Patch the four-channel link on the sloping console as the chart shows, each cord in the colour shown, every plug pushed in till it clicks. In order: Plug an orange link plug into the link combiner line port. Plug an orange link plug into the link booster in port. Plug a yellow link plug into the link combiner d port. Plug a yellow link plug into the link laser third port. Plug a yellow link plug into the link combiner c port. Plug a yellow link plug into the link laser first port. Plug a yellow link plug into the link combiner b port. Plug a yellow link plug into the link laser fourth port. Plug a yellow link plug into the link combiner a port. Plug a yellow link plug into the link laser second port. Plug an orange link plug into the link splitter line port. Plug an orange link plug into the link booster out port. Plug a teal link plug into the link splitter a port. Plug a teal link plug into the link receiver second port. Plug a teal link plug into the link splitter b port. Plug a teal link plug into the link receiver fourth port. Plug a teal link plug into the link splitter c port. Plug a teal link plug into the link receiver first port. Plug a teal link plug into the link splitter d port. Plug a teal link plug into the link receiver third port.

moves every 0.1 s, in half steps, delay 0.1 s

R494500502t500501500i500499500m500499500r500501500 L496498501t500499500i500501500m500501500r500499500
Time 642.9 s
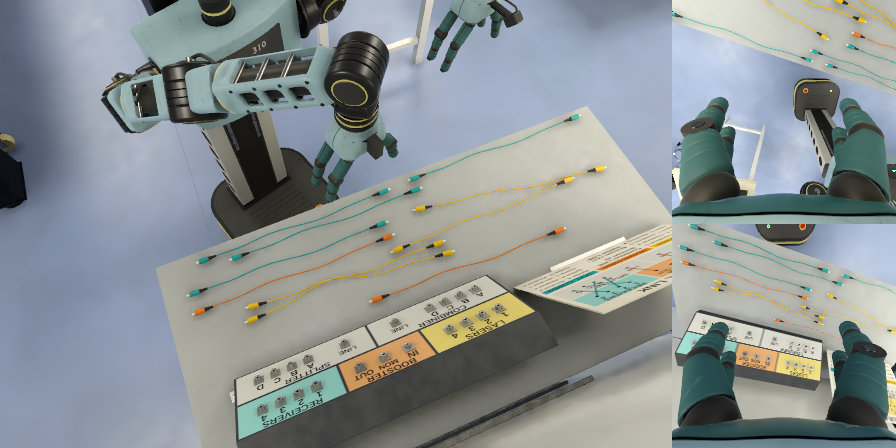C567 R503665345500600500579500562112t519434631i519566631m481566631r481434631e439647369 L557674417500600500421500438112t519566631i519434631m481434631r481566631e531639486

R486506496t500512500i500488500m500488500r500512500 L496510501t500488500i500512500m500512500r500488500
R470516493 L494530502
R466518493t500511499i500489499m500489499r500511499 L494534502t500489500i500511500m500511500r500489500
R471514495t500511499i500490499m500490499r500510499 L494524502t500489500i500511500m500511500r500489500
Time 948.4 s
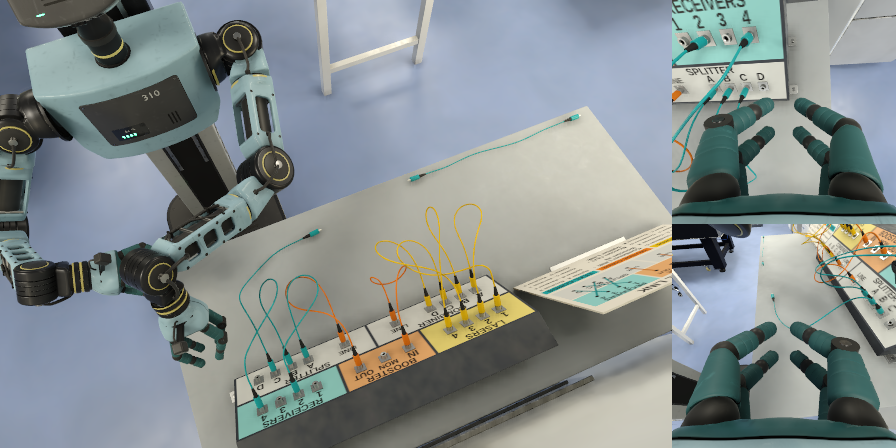C567 R404727322586544527529502404013t519485631i519514631m481515631r481486631e304738350 L433725280524587456406509466020t519518631i519482631m481482631r481518632e459704365

R526616574504476482500 L478376596465552502500e578514530
R513598544 L516390590458558506500e605528553
R505570521 L554414583451562511500
L583440579449562511500
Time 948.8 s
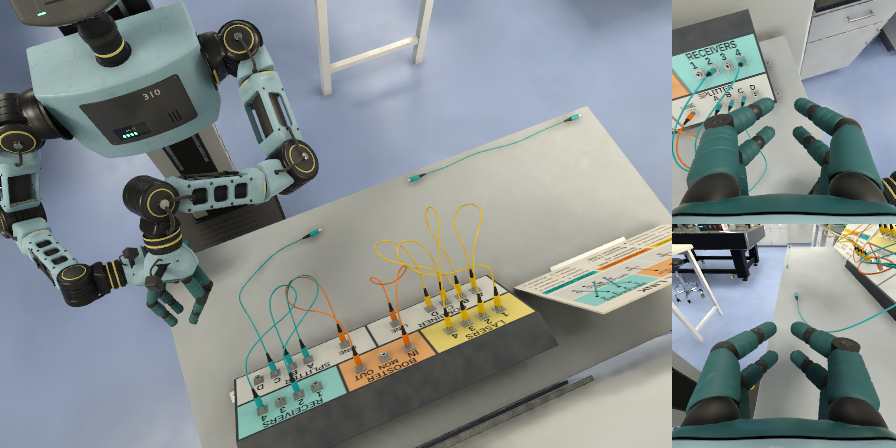C567 R408746336585532541543500410014t519485631i519515631m481515631r481485631e305745362 L427703296504573432400503497020t519518631i519482631m481482631r481518632e470707370

R503518503 L588462571453556510500
L575476557460544507500
L551486537472530505500
L528492520
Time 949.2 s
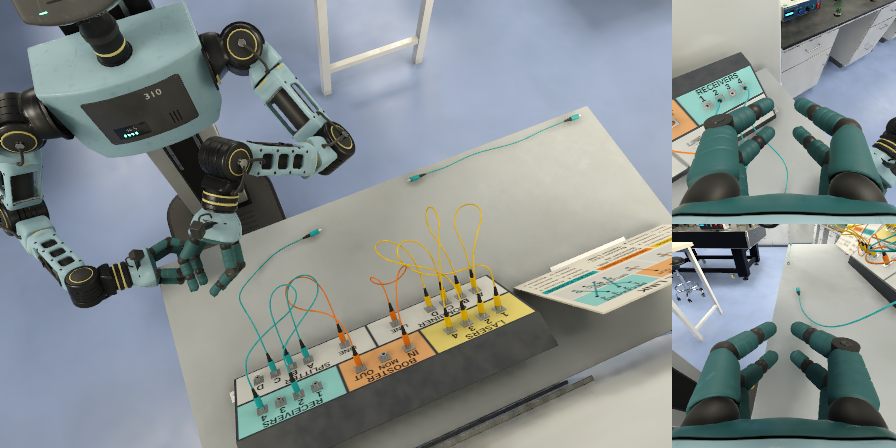C567 R409750337585532541544500410014t519485631i519515631m481515631r481485631e305746364 L439696306478554419403500526020t519518631i519482631m481482631r481518632e489718387

hold
hold
L501500504500502500500
hold
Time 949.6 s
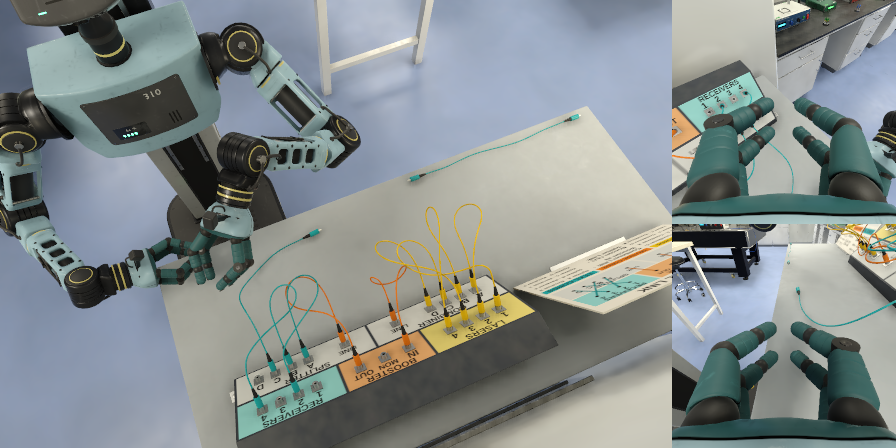C567 R409750336585532541544500410014t519485631i519515631m481515631r481485631e305746364 L441695307474550418405500531020t519518631i519482631m481482631r481518632e492721393

hold
L501498502
hold
B501506500
B502518500
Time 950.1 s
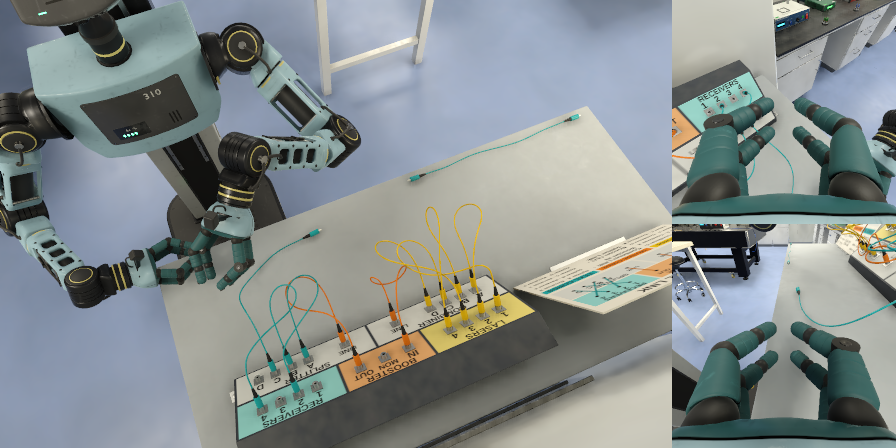C567 R409750337585533541544500410014t519485631i519515631m481515631r481485631e305746364 L442695307473550418405500531020t519518631i519482631m481482631r481518632e493721394

B503530500
B504541500
B506551500
B507558500
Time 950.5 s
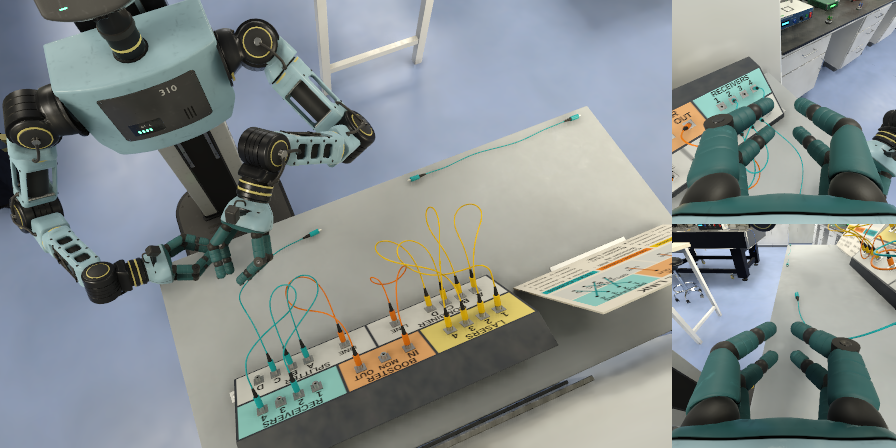C567 R420750340585532541544500410014t519485631i519515631m481515631r481485631e317746367 L453695310473550418405500531020t519518631i519482631m481482631r481518632e504721397

B507562500
B507564500
B507563500
B507560500
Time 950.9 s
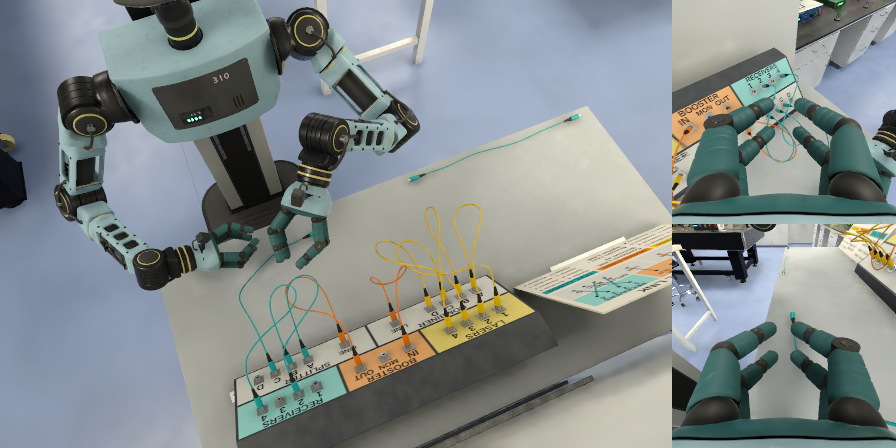C567 R446750347585532541544500410014t519485631i519515631m481515631r481485631e342746374 L479695318473550418405500531020t519518631i519482631m481482631r481518632e529721404

B506554500
B505546500
B504536500
B503524500
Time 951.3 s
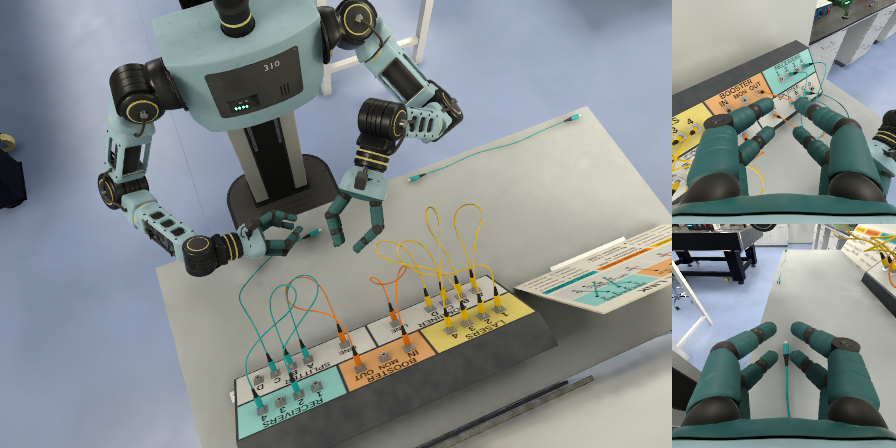C567 R469750353585533541544500410014t519485631i519515631m481515631r481485631e365746380 L502695324473550418405500531020t519518631i519482631m481482631r481518632e552721410

B501512500
hold
hold
hold
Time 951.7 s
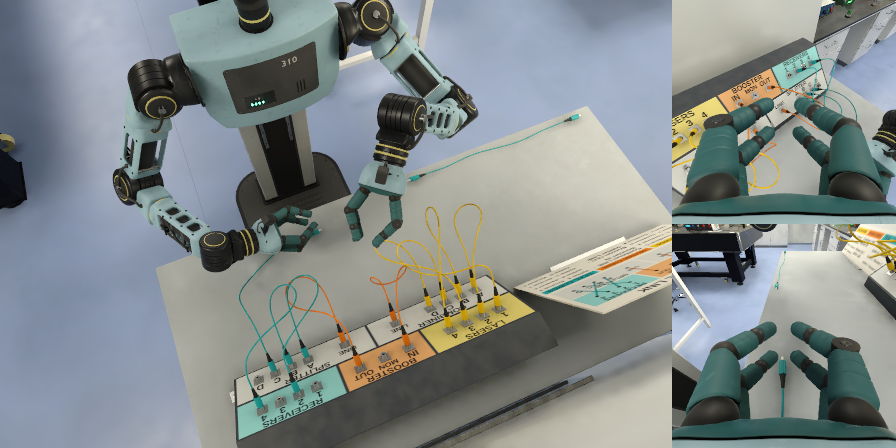C567 R476750355585533541544500410014t519485631i519515631m481515631r481485631e372746382 L509695326473550418405500531020t519518631i519482631m481482631r481518632e559721412

hold
R501512502
R499526503500498500500
R496538501
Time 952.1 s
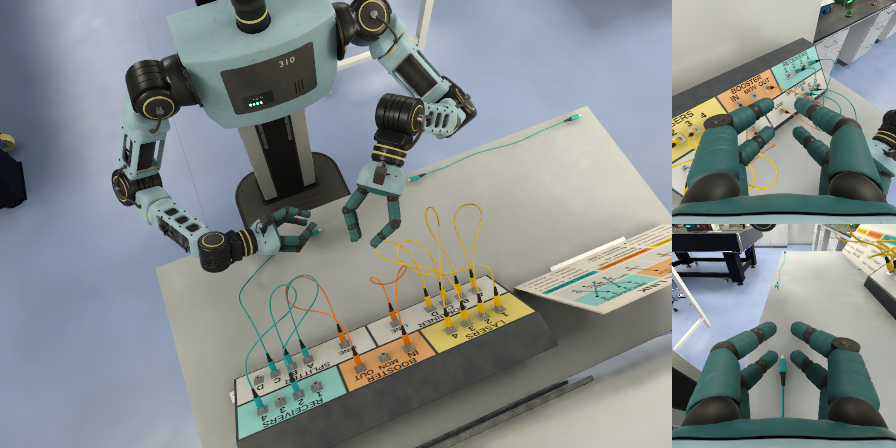C567 R475750355585533541544500410014t519485631i519515631m481515631r481485631e372746382 L508695326473550418405500531020t519518631i519482631m481482631r481518632e559721412

R494540502
R496530501
hold
hold
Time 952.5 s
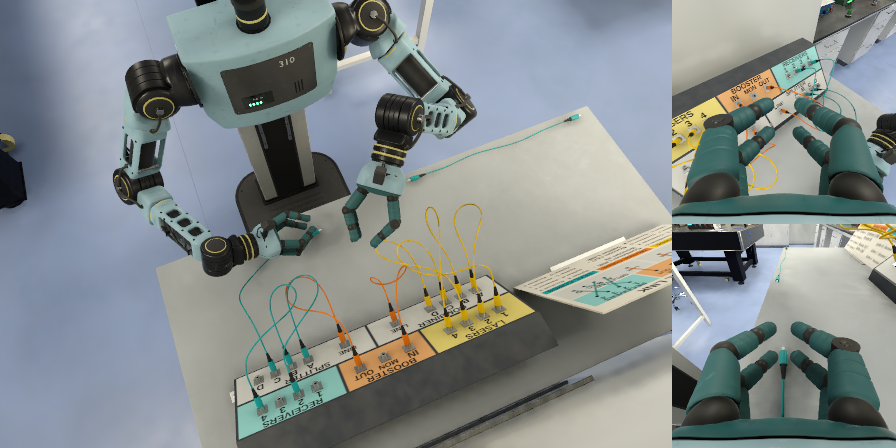C567 R474756355585532542545500410014t519485631i519515631m481515631r481485631e372747384 L508695326473550418405500531020t519518631i519482631m481482631r481518632e559721412

hold
hold
R503512501498498501500
R503524503
R503532503
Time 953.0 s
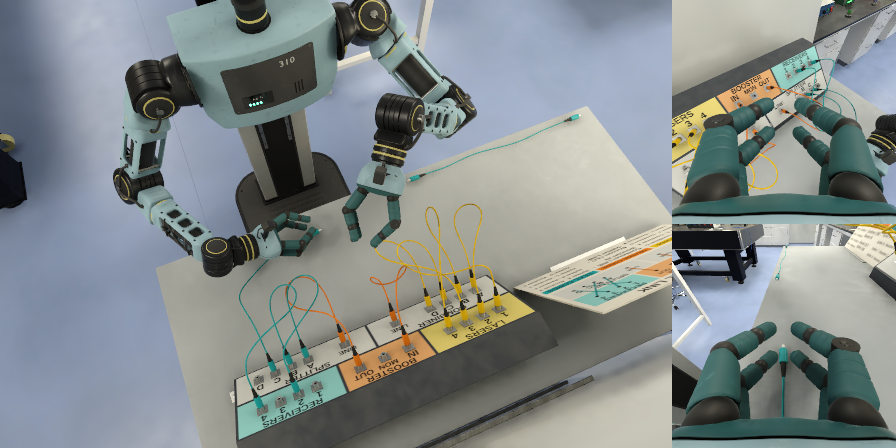C567 R474757355585533542545500411014t519485631i519515631m481515631r481485631e372747384 L508695326473550418405500531020t519518631i519482631m481482631r481518632e559721412

R501530504500498500500
R501526504
R501520502
hold
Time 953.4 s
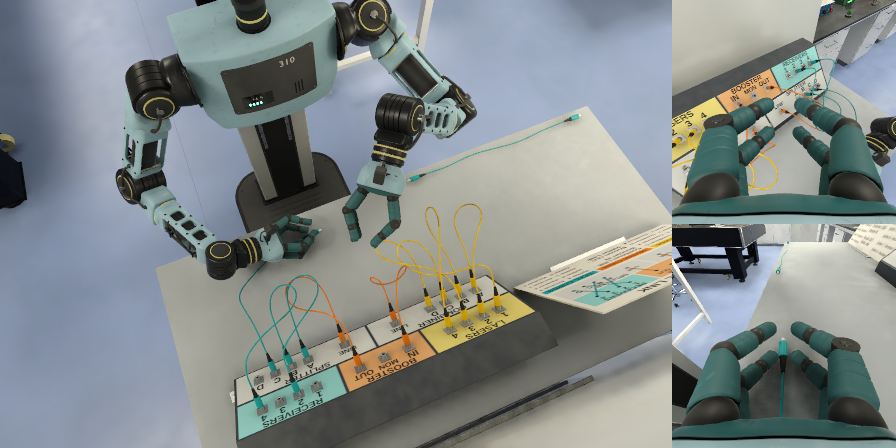C567 R475762355584533543546500411014t519485631i519515631m481515631r481485631e373748384 L508695326473550418405500531020t519518631i519482631m481482631r481518632e559721412

hold
hold
hold
Rm500491499r500508499
Rm500484494r500516494
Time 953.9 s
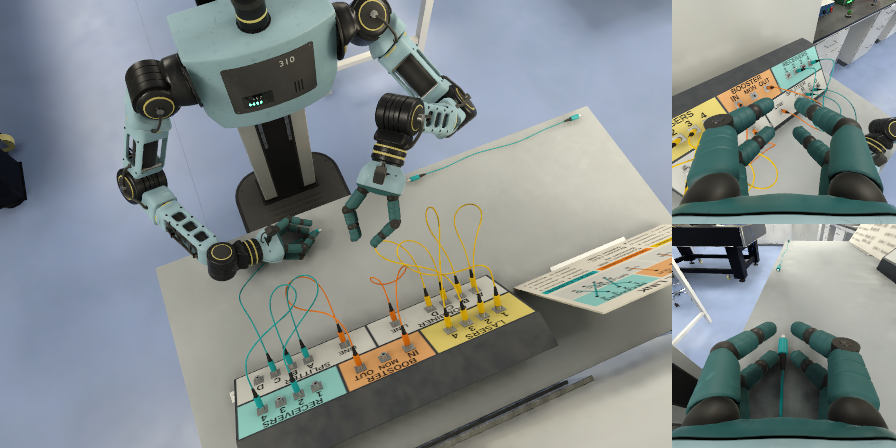C567 R475764355584532543546500411014t519485631i519515631m481515631r481485631e374748385 L508695326473550418405500531020t519518631i519482631m481482631r481518632e559721412

Rm500486494r500515494
Rm499492496r499509496
Rm499493496r498508496
Rm499493496r498507496
Rm499493497r497507497
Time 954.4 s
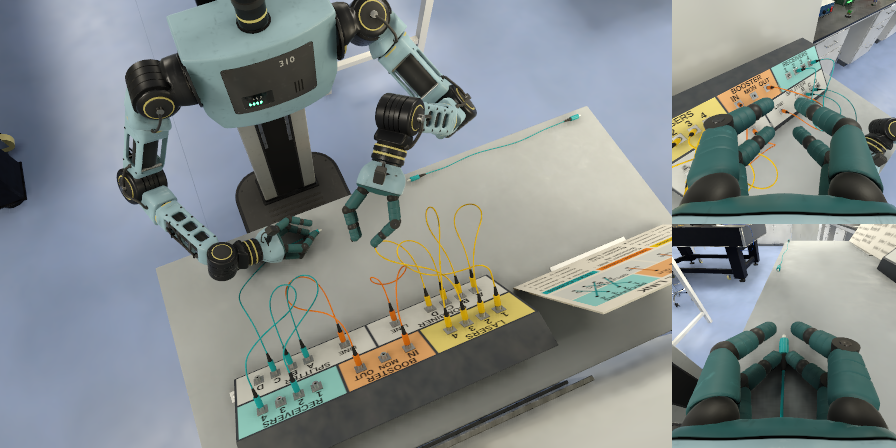C567 R475764355584533543546500411014t519485631i519515631m481509629r481490630e374748385 L508695326473550418405500531020t519518631i519482631m481482631r481518632e559721412

R498502501m499493497r497506497
Rm499494498r497506498
Rm499494498r497505498
Rm499494498r496505498
Rm499494497r496504498
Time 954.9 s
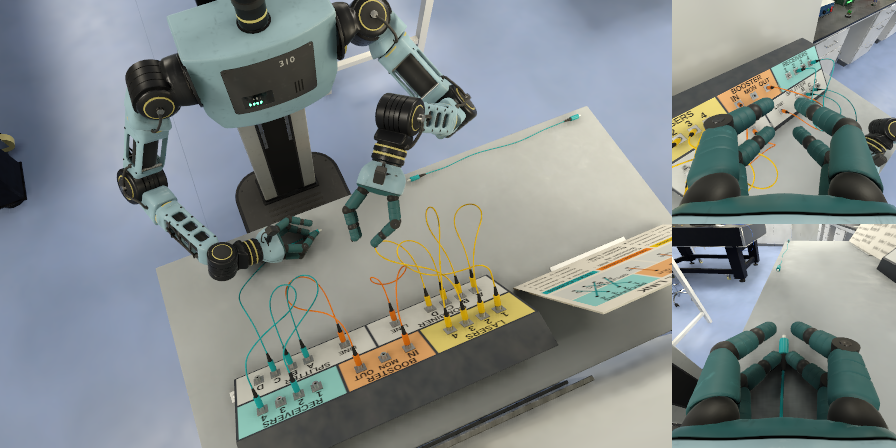C567 R475764355584532543546500411014t519485631i519515631m481509629r481489630e374748385 L508695326473550418405500531020t519518631i519482631m481482631r481518632e559721412

Rm499495498r496504499
Rm499495498r496503499
R498492501m499496498r496503499
R499472503m499496498r496502499
R497436499498498501500m499495498r495504498
R495396498499498503500r495505498
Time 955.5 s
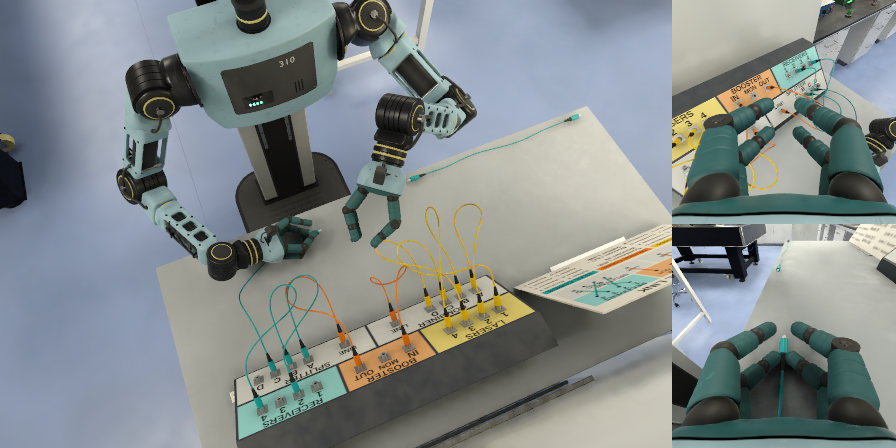C567 R475763355584533543546500411014t519485631i519515631m481509629r481489630e373748384 L508695326473550418405500531020t519518631i519482631m481482631r481518632e559721412

R489364491498500507500r495506498
R481344488498506511500r495506498
R473336482494512515500r495507497
R469332479493518517500r495507497
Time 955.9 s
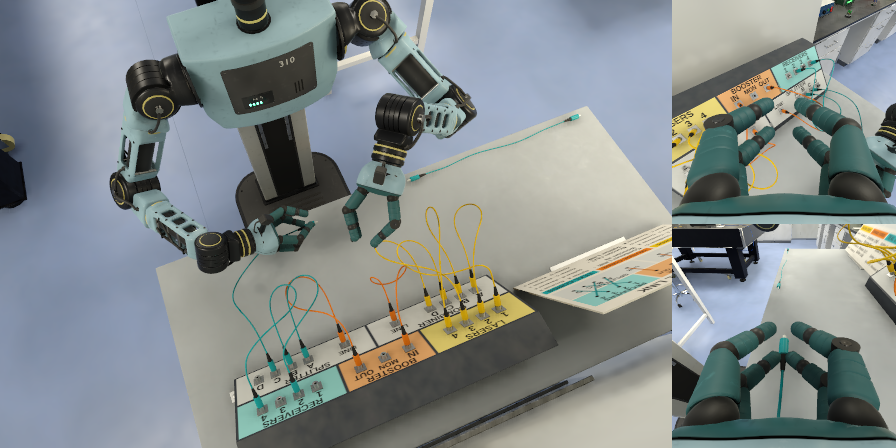C567 R474747354583535543546500411014t519485631i519515631m481509629r481489630e371744378 L508695326473550418405500531020t519518631i519482631m481482631r481518632e559721412

R468336469494528519500
R471340453495540521500
R478356429497556522500
R485376408500572525500e507414417
